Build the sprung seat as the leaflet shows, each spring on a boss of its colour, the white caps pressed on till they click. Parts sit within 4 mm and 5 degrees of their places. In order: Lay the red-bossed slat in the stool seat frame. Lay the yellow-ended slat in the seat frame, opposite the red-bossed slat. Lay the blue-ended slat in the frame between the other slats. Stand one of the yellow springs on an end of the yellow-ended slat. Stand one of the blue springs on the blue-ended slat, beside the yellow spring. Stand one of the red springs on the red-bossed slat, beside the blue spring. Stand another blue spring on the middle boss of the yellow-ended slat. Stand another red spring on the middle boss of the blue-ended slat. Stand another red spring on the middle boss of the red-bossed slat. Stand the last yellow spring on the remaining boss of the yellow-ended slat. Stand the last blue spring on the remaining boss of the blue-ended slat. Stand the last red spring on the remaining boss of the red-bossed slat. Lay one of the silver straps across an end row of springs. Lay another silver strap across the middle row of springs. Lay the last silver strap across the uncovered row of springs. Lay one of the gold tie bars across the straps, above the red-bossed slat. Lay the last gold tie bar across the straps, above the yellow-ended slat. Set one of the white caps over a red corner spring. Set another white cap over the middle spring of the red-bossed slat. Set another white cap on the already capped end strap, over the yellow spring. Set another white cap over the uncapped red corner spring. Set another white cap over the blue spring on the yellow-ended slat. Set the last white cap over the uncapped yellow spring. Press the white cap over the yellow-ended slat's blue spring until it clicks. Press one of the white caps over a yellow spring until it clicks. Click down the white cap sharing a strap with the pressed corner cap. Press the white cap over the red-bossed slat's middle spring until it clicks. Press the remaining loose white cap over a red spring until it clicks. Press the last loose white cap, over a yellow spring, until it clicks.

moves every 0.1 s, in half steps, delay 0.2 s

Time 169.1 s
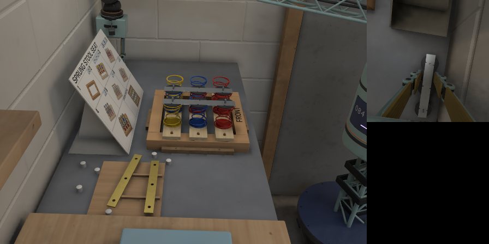C533 R425673616495600500400495500044e543570590

R500500500500500500460
R500500500500500500465
hold
hold
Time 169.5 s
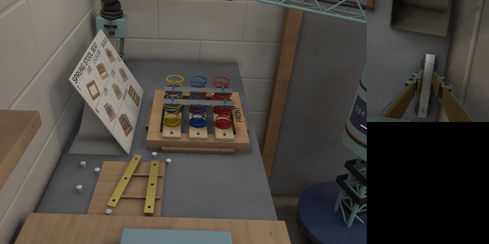C533 R425673616495600500400495500032e543570590

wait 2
R500484500
R502466499
R512442498500502500500
R523428493500504500500
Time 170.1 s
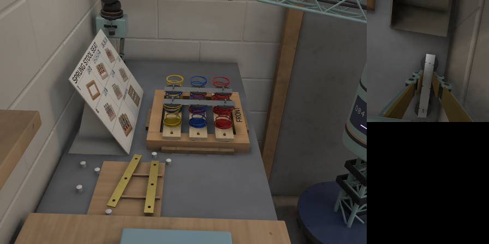C533 R425672616495600500400495500031e543568590

R541434489500512500500
R554446484499522498500
R568462481499532496500
R581466476499536496500
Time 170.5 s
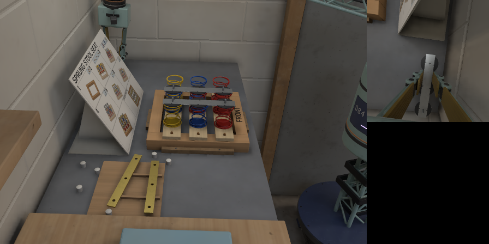C533 R431659615494600500400494506031e549543589

R590468472499538496500
R591468470498540494500
R588468467499540492500
R586470461499538492500
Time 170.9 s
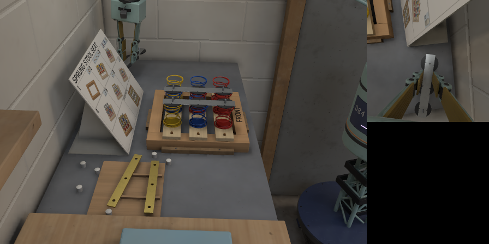C533 R447653609493600500406493532031e560517586

R583470454500538494500
R578470447498540494500
R574470440497540493500
R568468436497540493500
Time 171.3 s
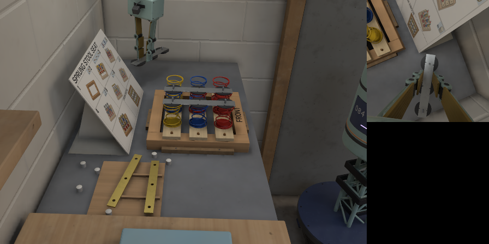C533 R465647601494600501419495558031e570499580

R561470430498538494500
R555472424498538494500
R553472420498540494500
R551472419498540494500
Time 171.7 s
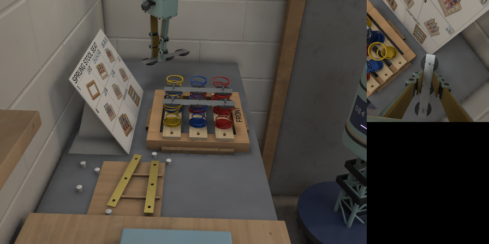C533 R479641588496600501439496579031e579486572

R551470419498538494500
R549472420498538494500
R549472420498540494500
R549472420499538496500
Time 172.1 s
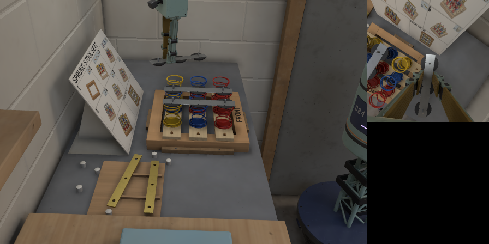C533 R490635571497600501464498593031e586477562

R546476423499536496500
R540482431499532496500
R531500446499524496500
R521528460499514496500
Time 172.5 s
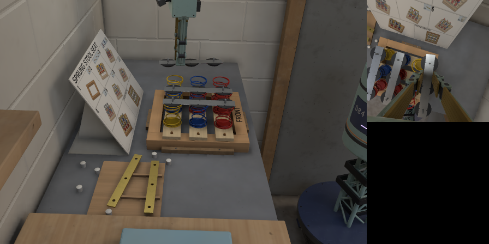C533 R501630555498600502491498600031e594470553

R512544476499506496500
R505540490
R501522497497500499500
R497512499
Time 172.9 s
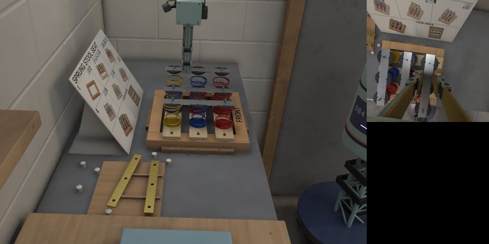C533 R505636548500600502500498600031e592472550

R500504500
hold
hold
hold
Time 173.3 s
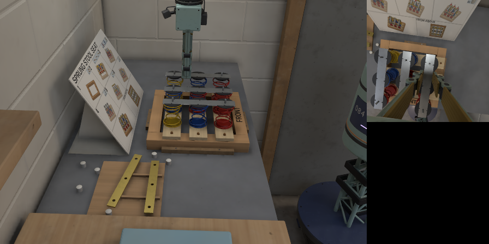C533 R505639548500600501500499600031e591473550

hold
R500500500501500497500
hold
R502504499503500497500
R502508499502500499500
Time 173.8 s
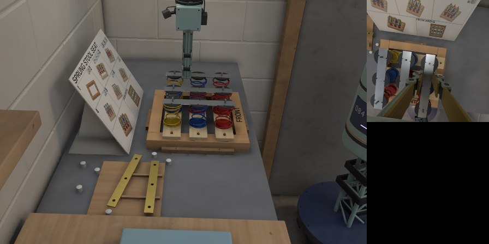C533 R505639548500600502500498600031e590473550

R499512498
R500510500
R500508500
R500506500
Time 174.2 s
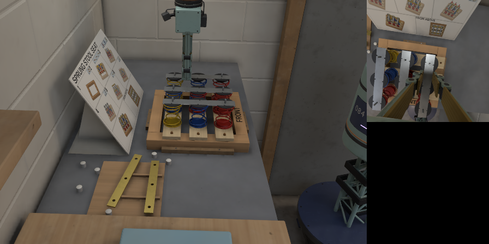C533 R505641548500600503500497600031e589474550

hold
hold
hold
R500500500500500500512
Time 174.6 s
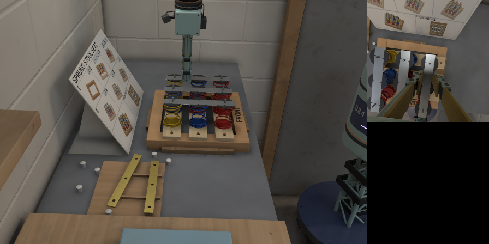C533 R505642548500600503500497600031e589474550

hold
hold
hold
hold
hold
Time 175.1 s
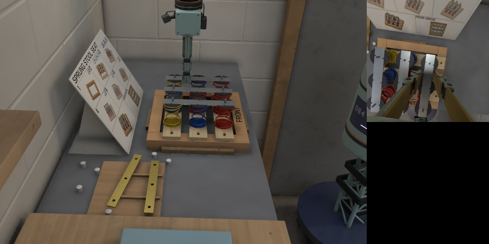C533 R505642548500600503500497600044e589474550

R500486500
R499468498
R493446492
R483438483500504500495
R473444474498516501500
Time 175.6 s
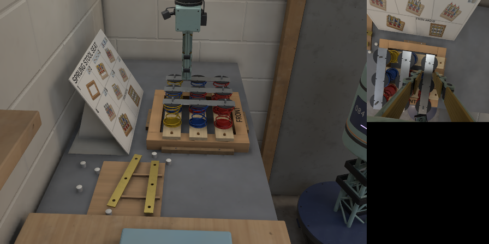C533 R505636547500600503500497600044e592472550

R468460467497528499500
R466478468497530499500
R467490470496526501500
R477494479497518503500
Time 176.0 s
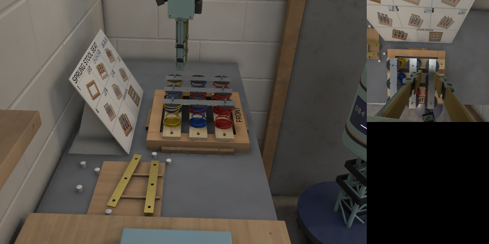C533 R498627541501600502516498599042e592471547

R487496488498512501500
R493498494498506501500
hold
hold
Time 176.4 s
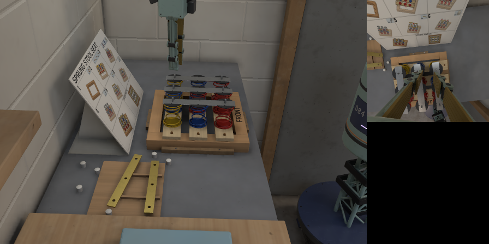C533 R495625538501600500526499597039e591473546

R500502500
hold
hold
B501503500
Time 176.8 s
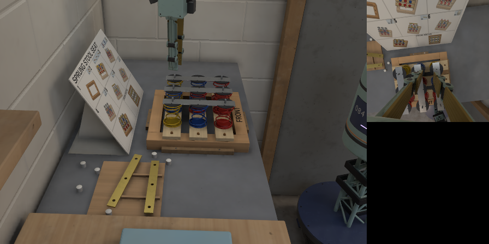C533 R495626538500600500526500597039e591473546

B504511500
B507522500
B510534500
B514544500
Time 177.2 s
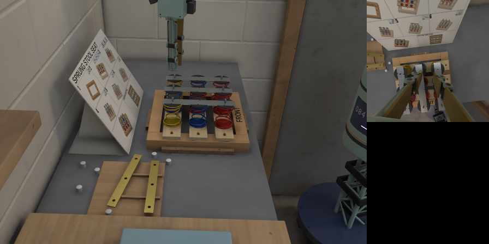C533 R495626534500600499526500597039e591473542

B517552500
B518559500
B519563500
B520565500
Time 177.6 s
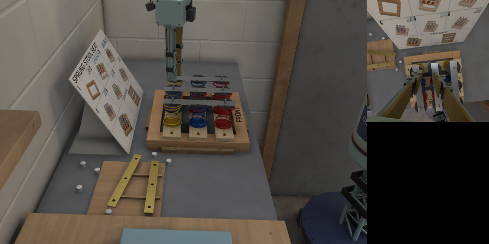C533 R495626512500600500526500597039e591473520

B520564500
B519561500
B517556500
B515549500
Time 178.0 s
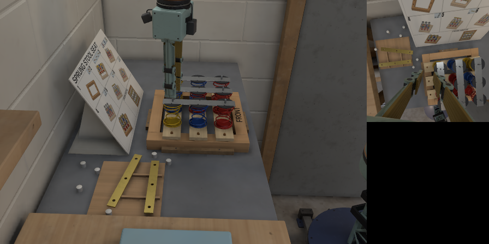C533 R495626484500600500526500597039e591473492

B513541500
B510530500
B506519500
hold
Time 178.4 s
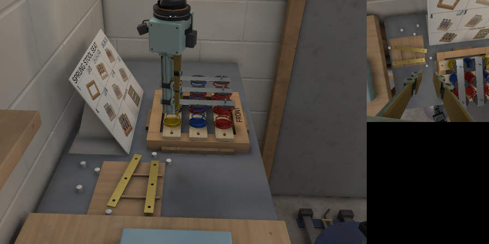C533 R495626464500600501526499597039e591473473

hold
hold
hold
hold
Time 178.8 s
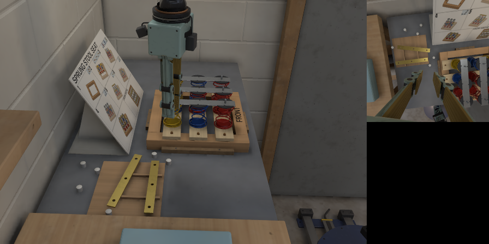C533 R495626464500600500526500597039e591473472

hold
R499504496500506500500
R497508493500512500500
R493516488500518500500
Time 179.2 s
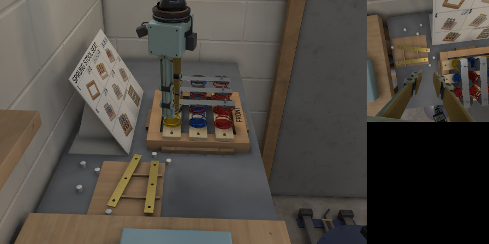C533 R495626464500600500527500596039e591473472

R492520484500526500500
R490526478500532500500
R489528476500536500500
R488528475500538500500
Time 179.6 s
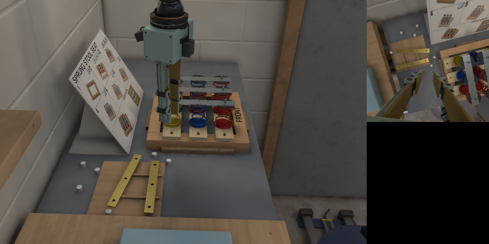C533 R493630460501600500544500590039e588476470

R488530475500540500500
R488530473499540503500
R486530473499540503500
R488530475499540503500
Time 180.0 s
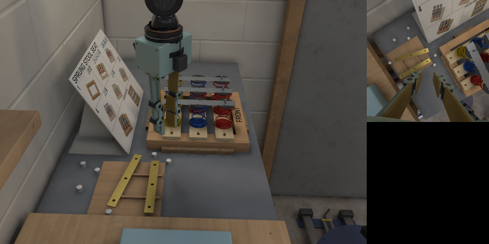C533 R491636455501600500567499574039e584480466

R486532475500540500500
R488530475500538500500
R488528473498538501500
R488530475499538503500
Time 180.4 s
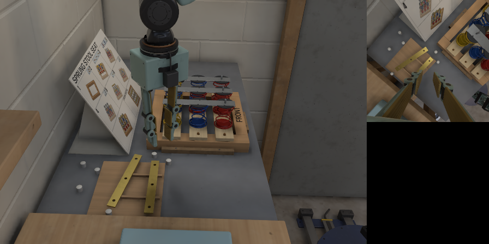C533 R488642450501600500586499551039e579485463

R486528475501540502500
R488530475501540502500
R488532475498540501500
R490532478498538501500
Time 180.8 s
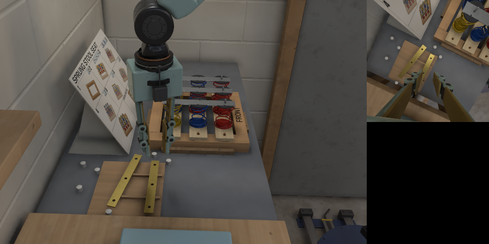C533 R485649444501600501597499525039e576490459

R491534482499536503500
R492550484501522502500
R493558488501510502500
R495552493498502501500
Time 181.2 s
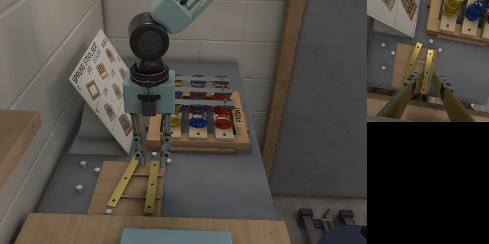C533 R483656440500600500600500501039e572496457

R499536498
R501516502
R502510499
R500504500
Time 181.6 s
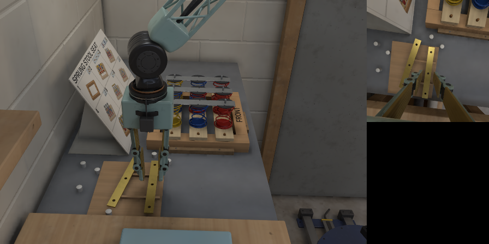C533 R483665439500600500600500500039e568501456

R500502500
hold
hold
R501512502
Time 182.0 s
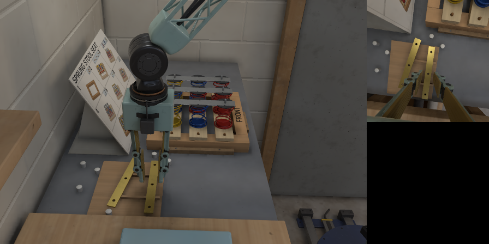C533 R483665439500600500600500500039e568501456

R501526502
R501530502
R500522500
R500512500
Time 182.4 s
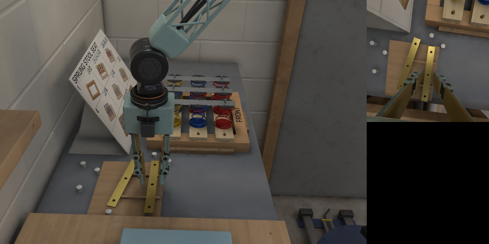C533 R483670440500600500600500500039e567503456

R500508500
hold
hold
R498500501501500502462
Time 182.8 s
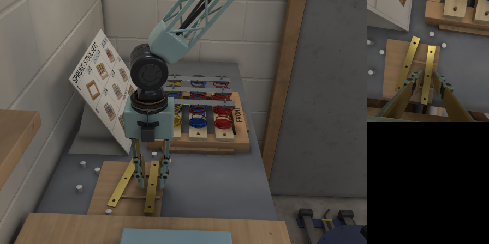C533 R483671440500600500600500500039e566504456

hold
hold
hold
hold
hold
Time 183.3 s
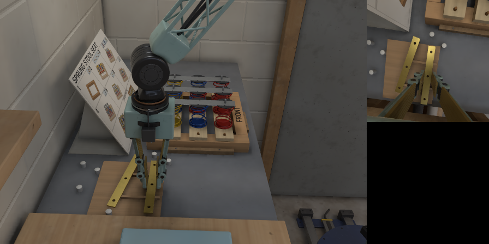C533 R483671440499600500600501500024e566504455

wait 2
R500484500
R502466499
R504440505
R508424514
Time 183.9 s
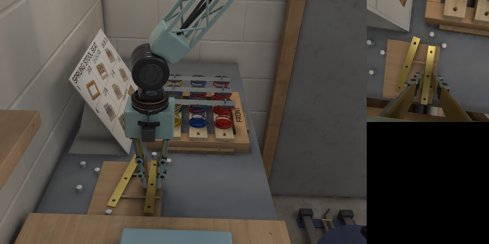C533 R483670440499600500600501500024e567502456

R519414533501500497500
R532410550
R543424569
R552436581
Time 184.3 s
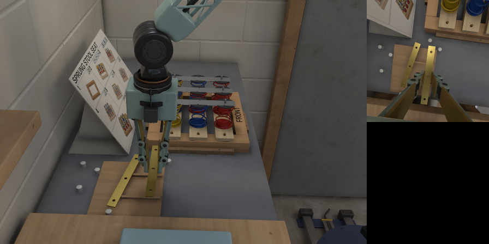C533 R486654444499600500600501500024e576490460

R555450590
R556454592
R557460594
R558464596
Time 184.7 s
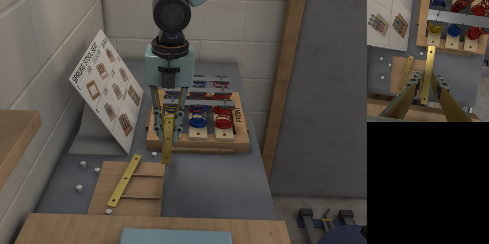C533 R496641461498600499600502500024e587477471

R559468595
R559472595
R560474597
R558476598
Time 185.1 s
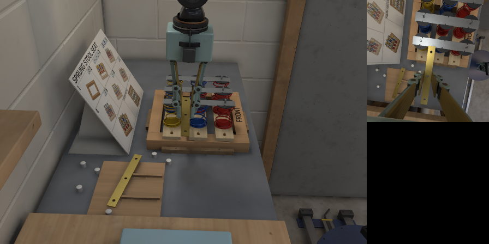C533 R508634481498600499600502500024e597467482

R561478599501500497500
R561478599
R559478600
R558480598
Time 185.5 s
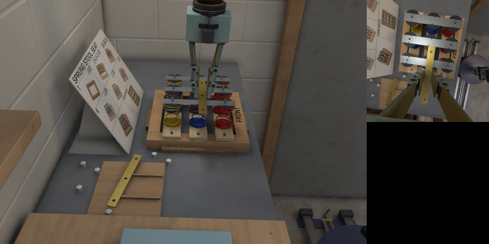C533 R521629501498600499600502500024e607460493

R555484590
R549492578
R535518558
R521542539
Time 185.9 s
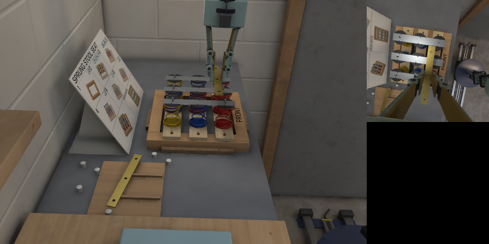C533 R533625520498600498600502500024e615456502

R510550520
R505538507
R502524499
R500516500
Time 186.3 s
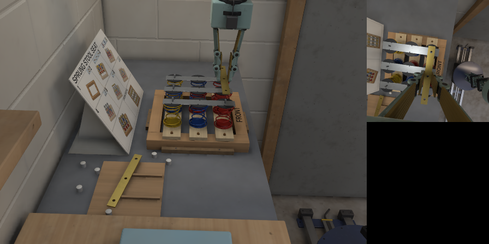C533 R537633527500600499600500500024e611459506

R498510501
hold
R500502500
hold
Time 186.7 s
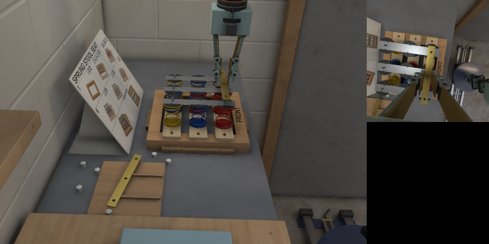C533 R537636527500600500600500500024e609460506

hold
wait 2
R500500500
R501502502
R501506502
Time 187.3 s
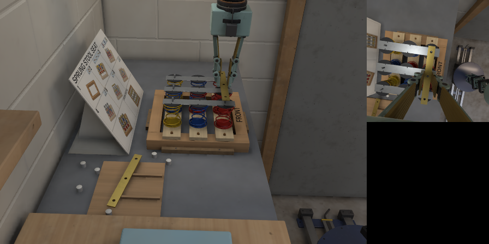C533 R537636527499600500600501500024e609460506

R501510502
R500512500
R500512500
R500510500
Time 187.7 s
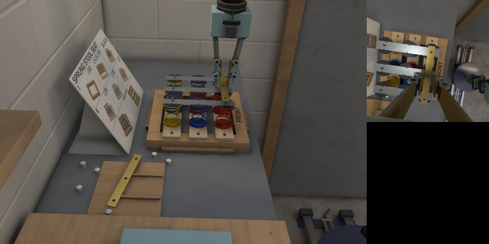C533 R537638527500600500600500500024e608461507

R500510500
R500508500
R500506500
hold
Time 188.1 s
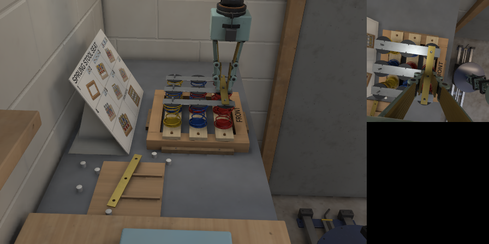C533 R537640527499600500600501500024e607463507

hold
R500500500502500499514
hold
hold
hold
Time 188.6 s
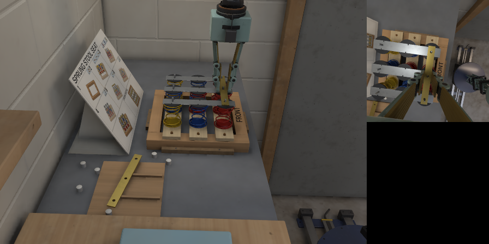C533 R537641527500600500600500500024e606463507

hold
hold
hold
hold
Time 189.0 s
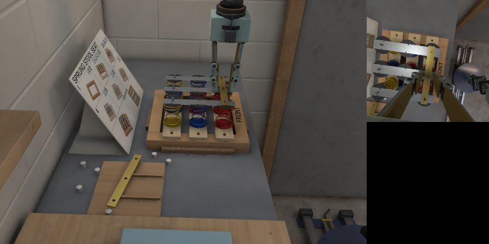C533 R537641527500600501600500500038e606463507

R500486500
R499470498
R492450490
R481444479
R466456460500502500500
R451474444500504500500
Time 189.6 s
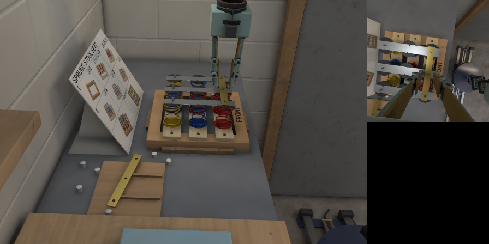C533 R536634526499600501600501500038e611459504

R435496430502506499500
R431506424501506497500
R427512419500506500500
R427516419501506502500
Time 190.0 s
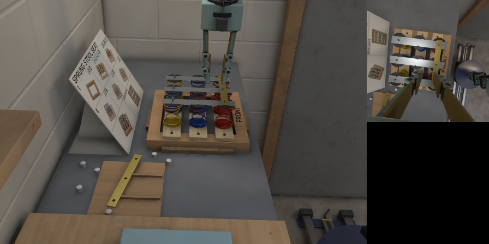C533 R525629514500600502600500497038e606462496

R429520420501506502500
R429524420499506503500
R430528422499506503500
R430530422499506503500
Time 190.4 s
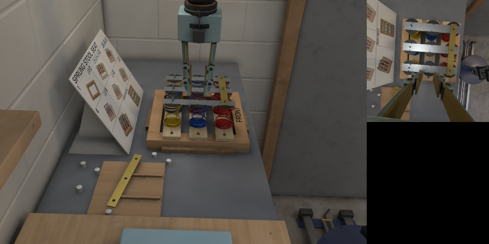C533 R510632497502600504600499492038e594469487

R430532422500506504500
R430536422500506504500
R430536422500506504500
R430538422499506503500
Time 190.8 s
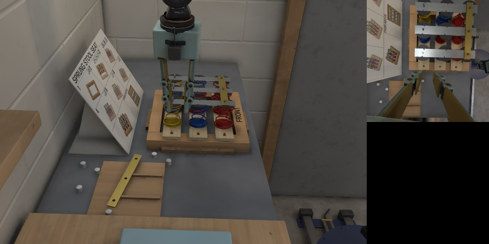C533 R496638481502600504599499488038e583480478

R431536424499506503500
R431534424501508504500
R431536424501508504500
R432536423500506504500
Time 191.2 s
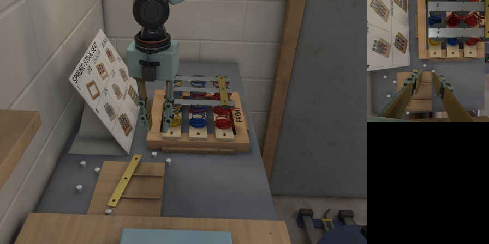C533 R481645465503600505599498483038e572493468

R435540430500504504500
R443544438500504504500
R460554457
R477558479
